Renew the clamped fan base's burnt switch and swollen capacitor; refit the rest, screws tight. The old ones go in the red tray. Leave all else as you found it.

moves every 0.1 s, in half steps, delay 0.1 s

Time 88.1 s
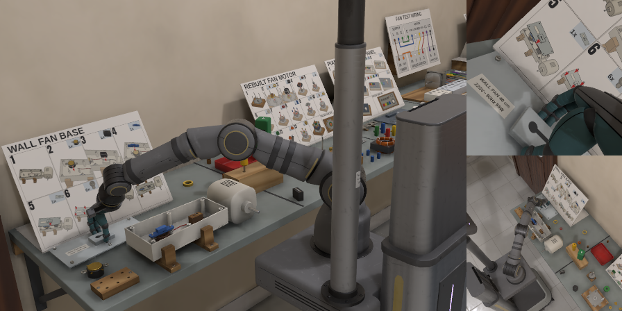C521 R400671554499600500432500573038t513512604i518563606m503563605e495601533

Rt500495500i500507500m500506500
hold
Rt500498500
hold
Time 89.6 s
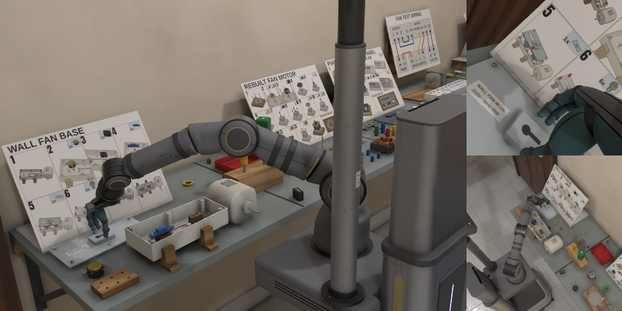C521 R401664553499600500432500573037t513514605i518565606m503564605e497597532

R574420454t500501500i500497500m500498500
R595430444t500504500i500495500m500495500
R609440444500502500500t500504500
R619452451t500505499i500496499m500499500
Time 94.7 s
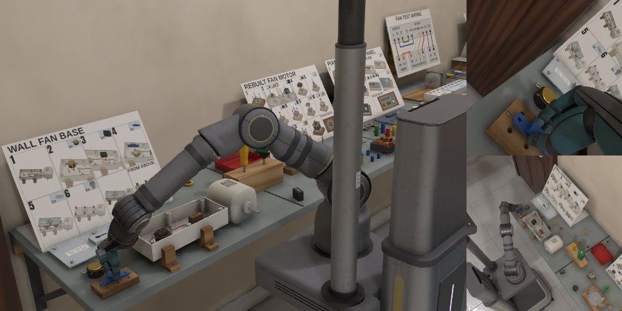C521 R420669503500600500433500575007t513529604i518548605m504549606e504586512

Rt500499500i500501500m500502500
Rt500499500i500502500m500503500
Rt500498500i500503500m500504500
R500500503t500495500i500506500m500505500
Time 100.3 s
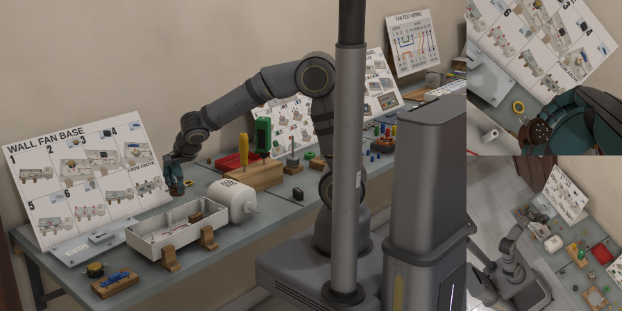C521 R454642567500600500446500584033t513514605i518560605m504561606e540563527

R554490646500518500500t501515497i500491498m500494498
R554494646500516500500t500513498i500492499
R554498646500516500500
R554500646500516500500t500512498i499493499m500495499
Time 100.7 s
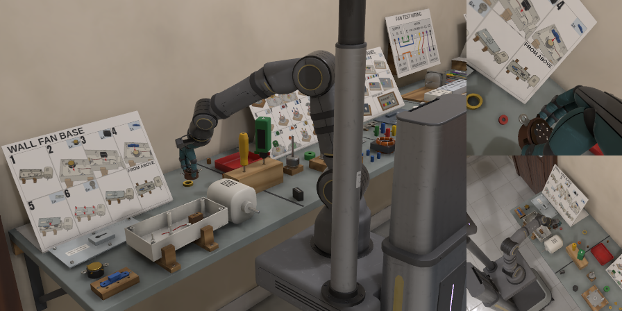C521 R462641590500600499453501588033t513514605i518560606m503561605e539564531

R556500647501516499500
R554500649501516501500
R556500647501516501500
R554500646501516501500
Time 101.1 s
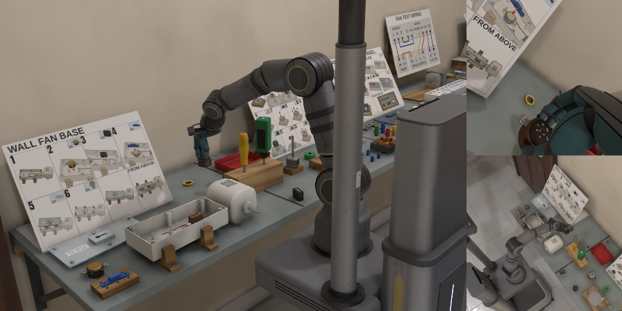C521 R470641612500600499461501592033t512514604i517560606m503561606e536566538

R554504646500514500500t501514497i500492498m501494498
R554510646500514500500t501516497i500490498
R553522644t501518496i500489497m501493498
R553532642503506500500m500493498
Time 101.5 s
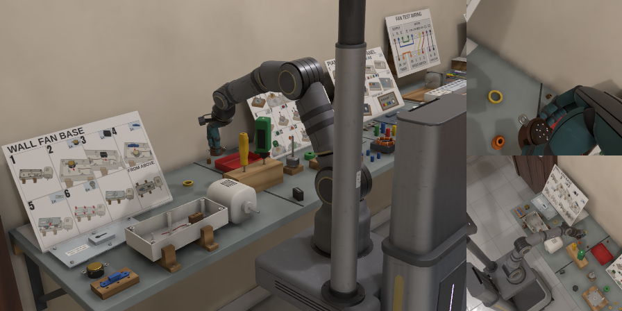C521 R479642635500600499468501595033t512514604i518560606m504561606e532572550

R553542639
R551550637
R548554632
R544556622
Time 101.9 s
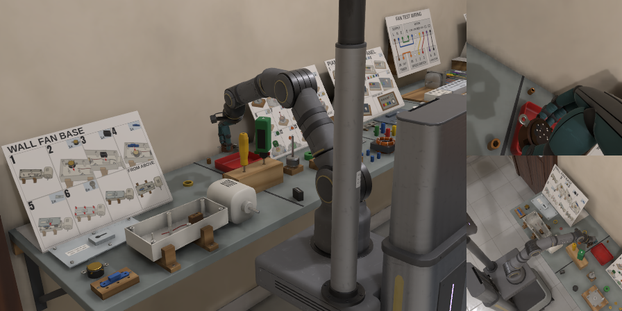C521 R486649656500600499469501595033t512515604i518560605m503561606e532583565

R536558598
R526560566
R512552534
hold
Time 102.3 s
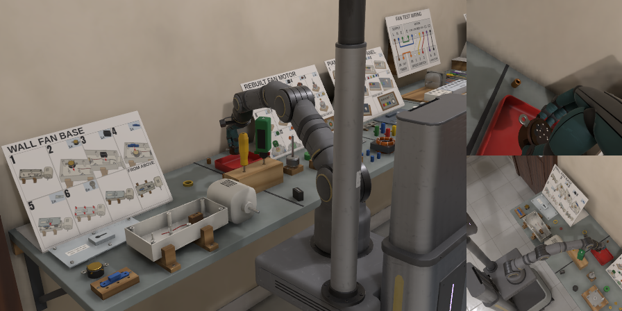C521 R491658669500600499469501595033t512515604i518560605m503561606e533595575

Rt501512498i500493498m500495498
R500504503
hold
R500500500i499493499
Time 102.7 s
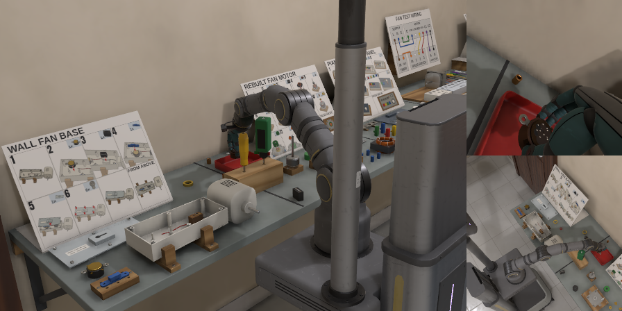C521 R491660670500600500469500595033t512514604i518560605m503561605e533596575

R500496500
R500480500
R499458499
R496434496500498500500
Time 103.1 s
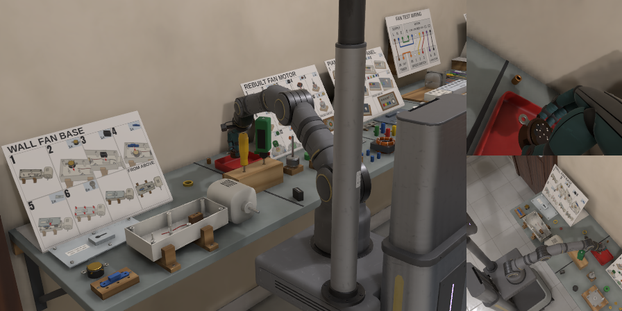C521 R491658670500600500469500595033t512514604i517560605m503561605e533595575

R490420488500494500500
R478428474499480501500
R467440460497466500500
R456458450497456500500
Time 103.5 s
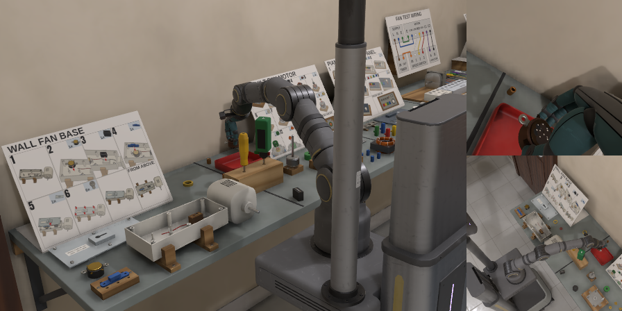C521 R488647667500600500462500592033t512514604i517560605m503561605e534591573

R455466446497452500500
R451470445499450501500t500514498i500492498
R453472445499450501500t500513498i500493498m501495499
R451472445497448500500
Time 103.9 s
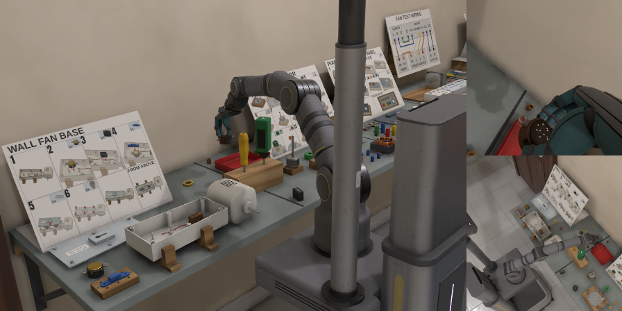C521 R481642658500600499439501579033t512514604i518560605m503561605e537587571

R452472443497448500500t501514498
R451472442497448500500t501513498m500495499
R451472442497450500500
R453474447497454500500
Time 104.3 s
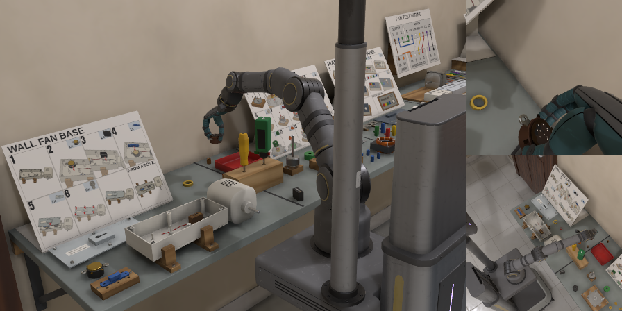C521 R474638649501600498420502560033t512514604i518560605m504561606e538586571

R459476453499460499500
R472484468500472500500e502508507
R484490482e504504504
hold
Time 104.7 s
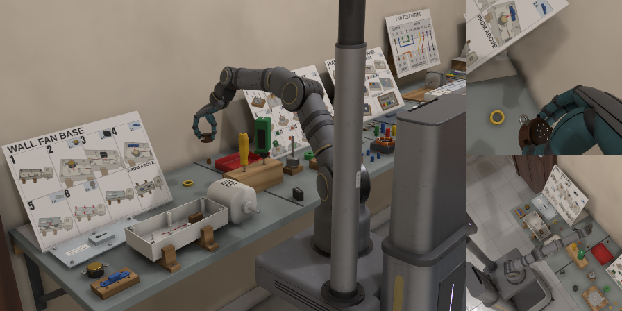C521 R468635643502600498410502544033t512514604i518560605m504561606e538587571

R499498499499498501500
hold
hold
hold
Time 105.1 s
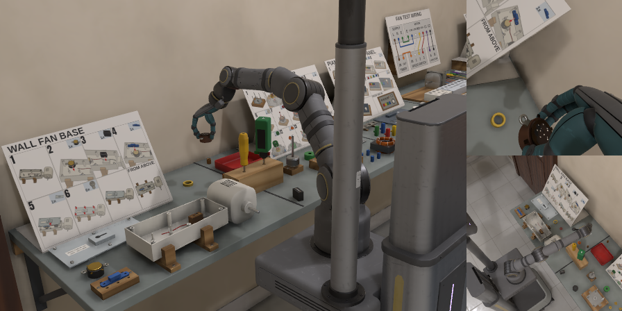C521 R468635643501600497410502544033t512514604i518560605m504561606e538587572

B501496500
B502487500
B505472500
B507458500
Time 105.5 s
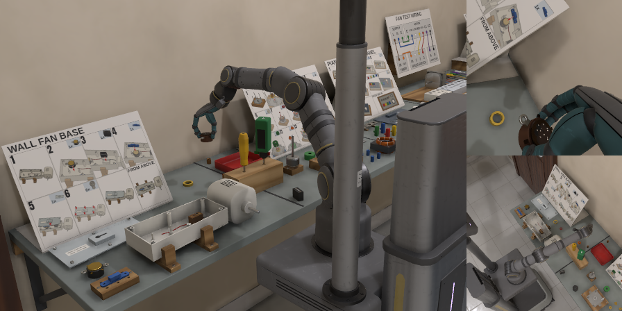C521 R471635646501600497410502544033t512514604i518560605m504561606e541587576

B509446500
B510439500
B511436500
B511438500
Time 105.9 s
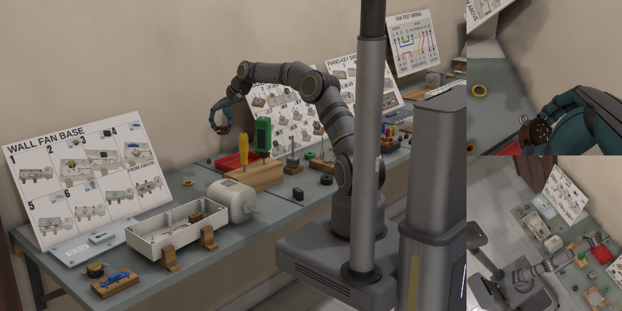C521 R486635665501600497410502544033t512514604i518560605m504561606e555587594

B509444500
B508453500
B506466500
B503481500
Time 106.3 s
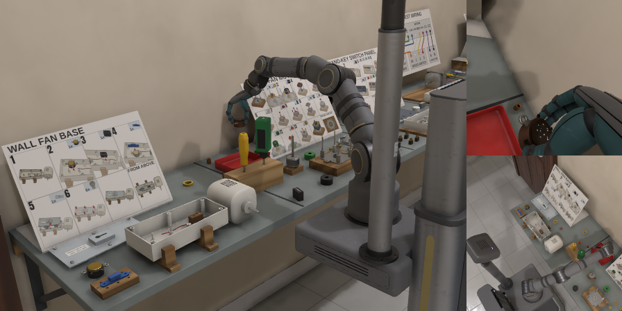C521 R498635681501600497410502544033t512514604i518560605m504561606e567587609

hold
Rt502513498
hold
hold
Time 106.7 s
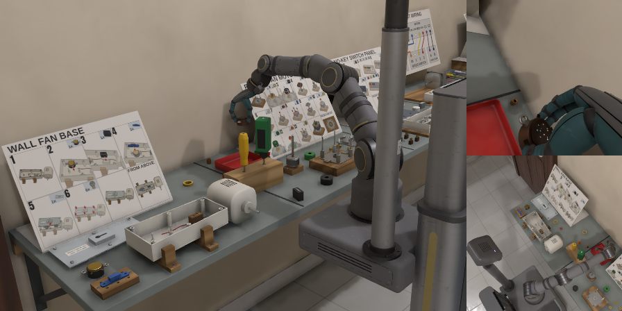C521 R498635682501600497410502544033t513514604i518560605m504561606e568587611

R501502501
R500520500
R500546500
R501580501
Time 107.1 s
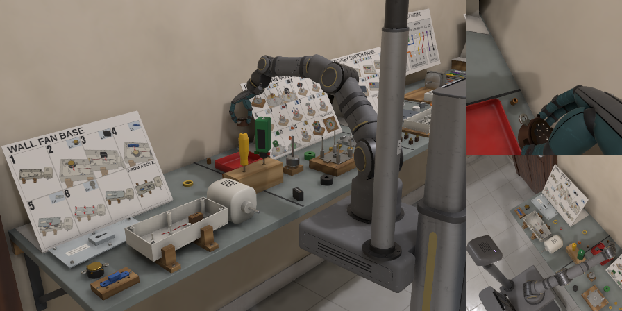C521 R498638682501600497410502544033t513514604i518560605m504561606e569588611

R503604503
R504616501
R503616500
R503604500
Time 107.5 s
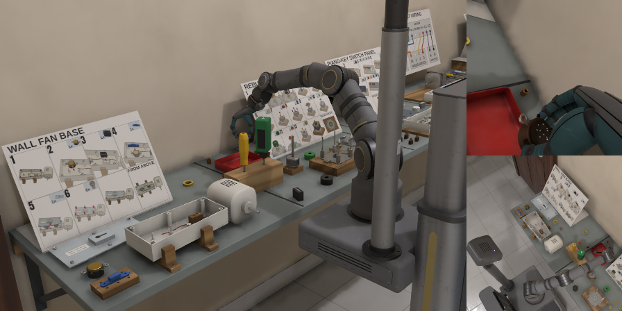C521 R499654682501600497410502544033t513514604i518560605m504561606e569591613

R500592500
R500576500
R500564500
R500544500
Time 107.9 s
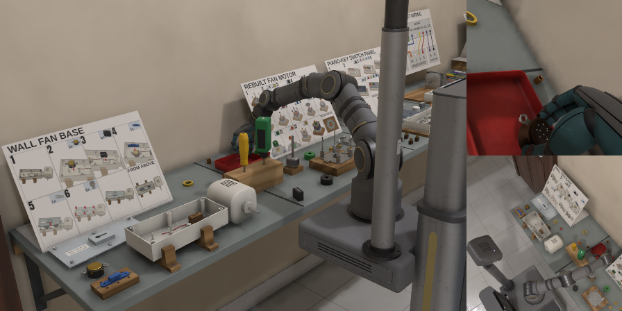C521 R499668682501600497410502543033t513514604i518560605m504561606e569595616

R501526501t501510499i500495499m500496499
R501512501t500503500i500498500m500499500
R500506500t500499500i500501500m500501500
Rt500499500m500502500
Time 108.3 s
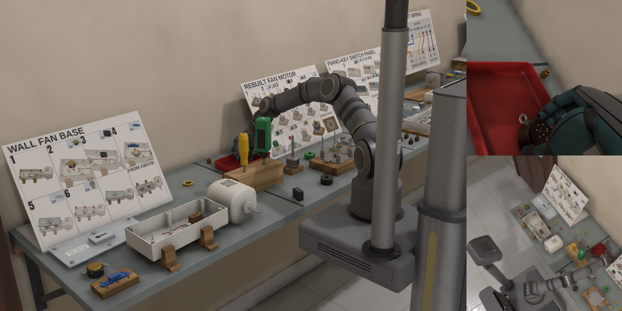C521 R499671682501600497410502544035t513513605i518561605m504561606e569597617

Rt500498500i500502500m500502500
Rt500498500i500503500m500503500
Rt500495500i500507500m500508500
Rt500496500m500509500
Rt500498500i500505500m500506499
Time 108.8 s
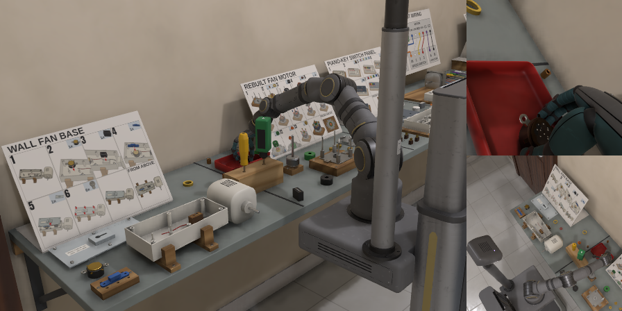C521 R499671682501600497410502544044t513510605i518566605m504567606e569597617

Rm500502500
Rm500499500
Rm500499500
R501488501
R501468501
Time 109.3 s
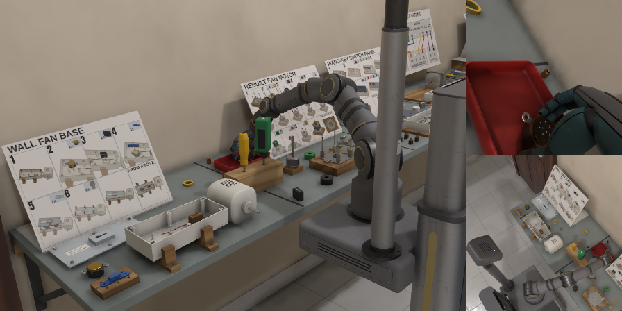C521 R499671682501600497410502543048t513509605i518569605m504570605e569597617

R501438499t500505500i500495500m500495500
R498408493
R495386479500502500500i500495500m500495500
R488374458500504500500t500504500i500496500m500495500
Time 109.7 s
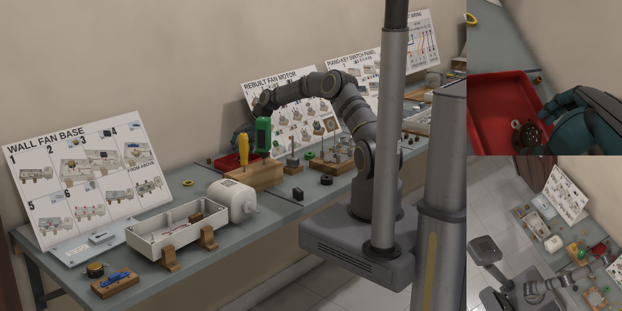C521 R499660681501600497410502544039t513513605i518564605m504565605e570592614

R483370437500506500500t500501500i499500500m500499500
R480370426500506500500t500505500i500497500m500499500
R480370420500506500500t500502500i500499500m500499500
R478372418500506500500t500504500i500497500m500498500
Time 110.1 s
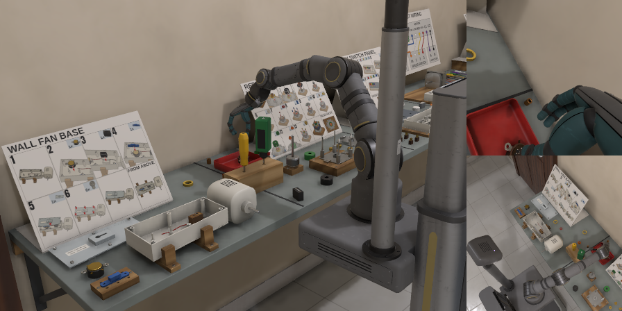C521 R496640671501600498412502547034t513516605i518562605m504563605e570580604

R477372417500508500500t501510498i500493499m500495499
R477374417500508500500t500501500i499500500m500499500
R475380410500508500500i500502500
R472392399500508500500
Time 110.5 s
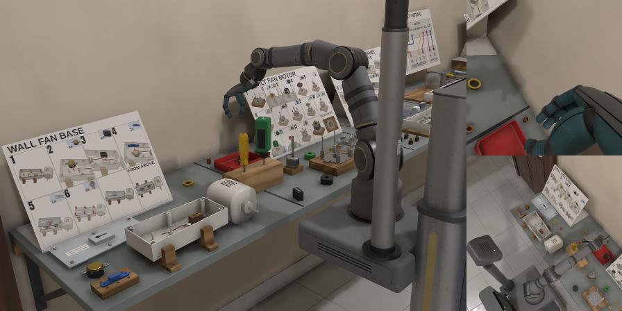C521 R492620658500600498414501550028t513520604i517560605m504560605e571571592

R468412383499510499500m500501500
R463438371499512499500
R461462361500512500500t500499500
R460482357500514500500
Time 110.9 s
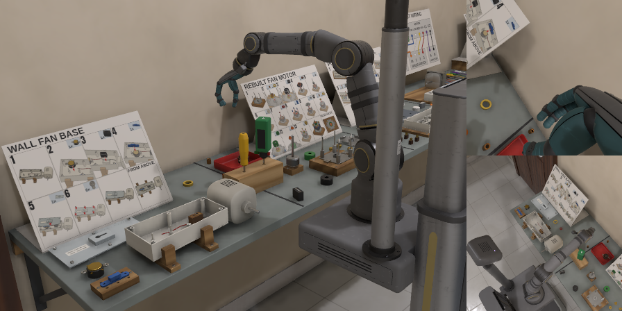C521 R487608639501600498417501555031t513518605i518562605m504561605e572566580

R460492354500514500500
R460498354500514500500
R460500354500512500500
R460500354500512500500
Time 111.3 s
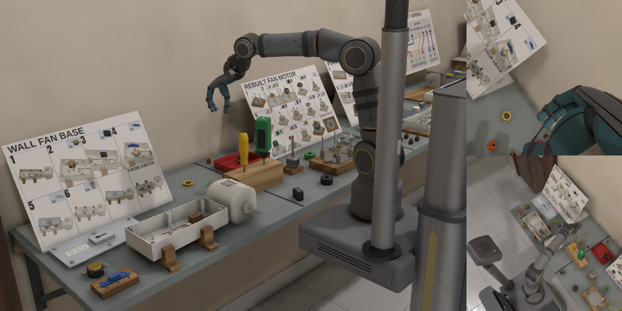C521 R480608616500600499421501561032t513517605i518562605m504561605e574563570

R460506354500512500500
R460516357500514500500
R463536362500514500500
R463560371501512501500
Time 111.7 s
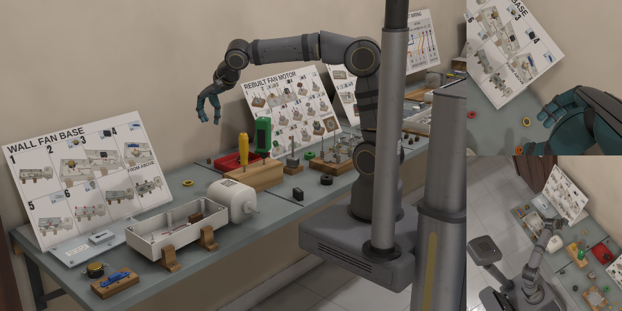C521 R474610594500600499425501567032t513517605i518562605m504561605e573563566

R468584383500510500500
R471600395501508501500
R474612403500508500500
R475618407500508500500
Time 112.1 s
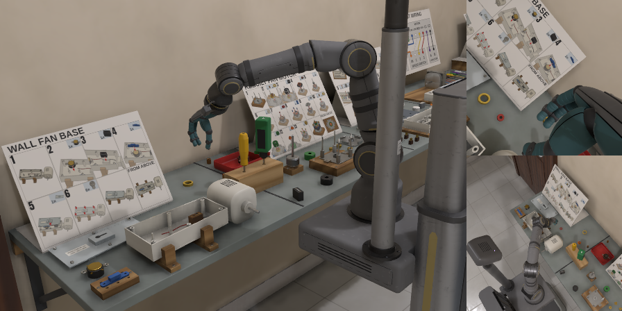C521 R469624576500600500429500571032t513517605i518562605m504561605e567564567

R475620410500508500500e428528514
R475618413499508501500
R480606423499508501500
R483588437
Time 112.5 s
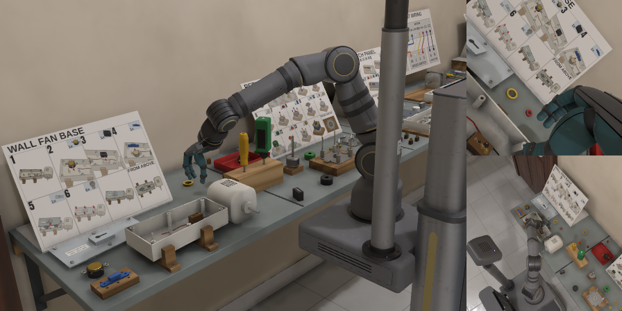C521 R465642562501600500432500574032t513517605i518562605m504561605e556569568

R489562456
R494534475501502501500
R498514490
hold
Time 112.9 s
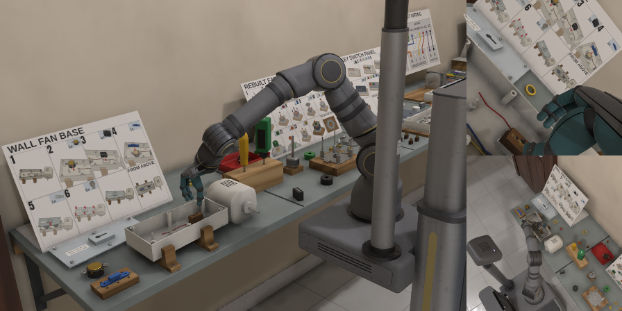C521 R464650556500600500433500575032t513517605i518562605m504561605e550572567

hold
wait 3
R500512503
R500528506497498500500
R500542506
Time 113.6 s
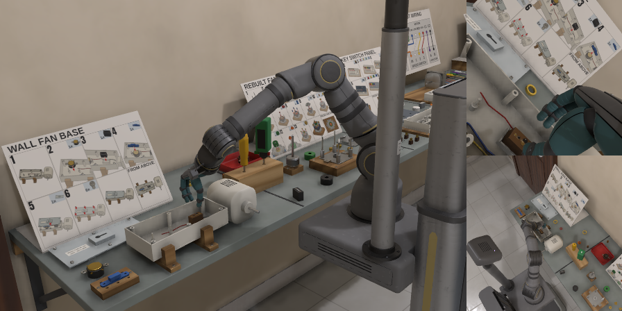C521 R464652556500600500434500575032t513517605i518562605m504561605e549572567

R500546506
R500546503
R501540501t500504500i500498500m500498500
R501530501t500506500i500495500m500495500
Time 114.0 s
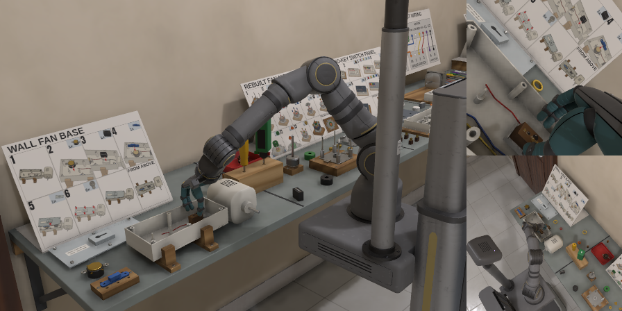C521 R463659557500600499433500574031t513518605i518562605m504561605e547574567

R501520501
Rt500505500i500495500m500495500
Rt500505500i500495500m500495500
Ri500495500m500495500
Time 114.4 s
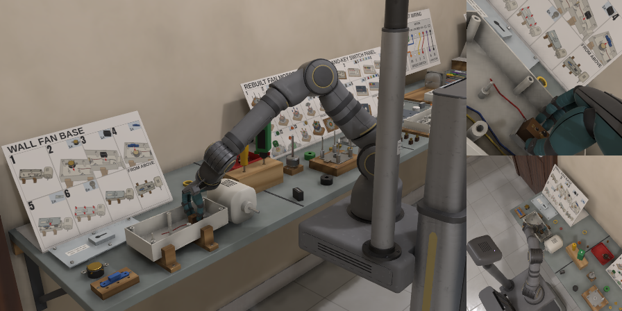C521 R464661557500600499433500574019t513524605i518556605m504555605e546575567

Rt500499500i500495500m500495500
Ri500495500m500495500
Ri500495500m499500500
Rm500501500
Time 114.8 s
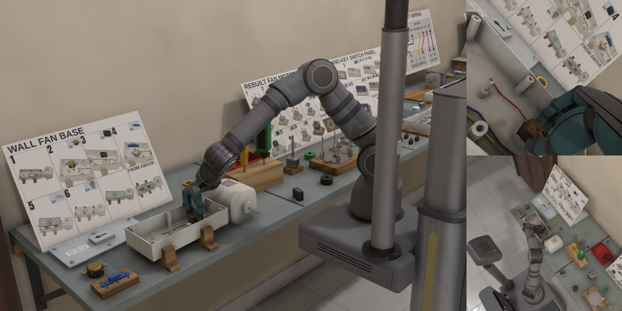C521 R464661557500600499433500574016t513522605i518551606m503551606e546575567

Rt500508498i500498499m500499499
Rt501514497i500495498m500496499
Rt501517495i499493497m500494498
R501488501i499492497
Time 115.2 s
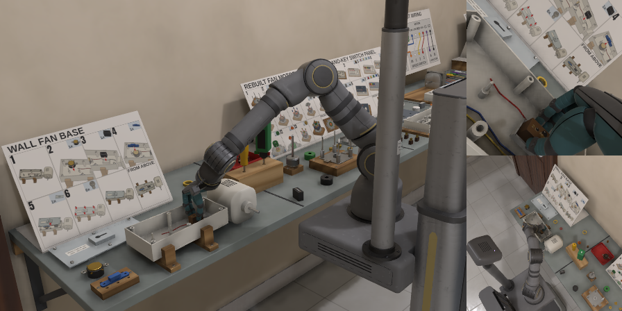C521 R464661557500600499433500574014t513525604i518551605m503551605e546575567

R501470501i499491497
R500442503t501514496
R503412506m501494498
R506400525500496500500
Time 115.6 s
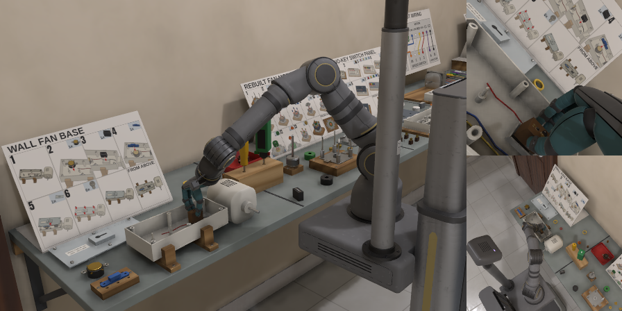C521 R464655557500600499433500574013t513525604i517551605m503551605e548573567

R514400560500488500500
R523416594500480500500
R528428618500474500500
R531440629500472500500
